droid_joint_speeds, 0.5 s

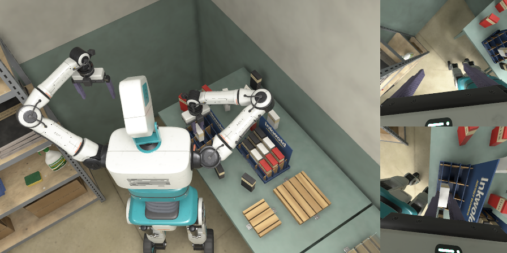R joints 124 47 -114 135 -73 76 49, 309 -171 171, 0 0 -100, 52 -85 0, 27. L joints -10 138 40 102 -38 98 -143, 347 270 412, 0 0 -100, 0 -100 0, 128. Torso joints 405. Base. Camera -641 -297 1716, 53 9 -84, 4 -100 -8

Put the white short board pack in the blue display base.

[-0.03, 0.00, -0.03, 0.01, -0.05, -0.02, 0.01, 1.00, 0.00, 0.00, 0.00, 0.00, 0.00, 0.00, 0.00, 0.00, 0.000, 0.000, 0.000, 0.000]
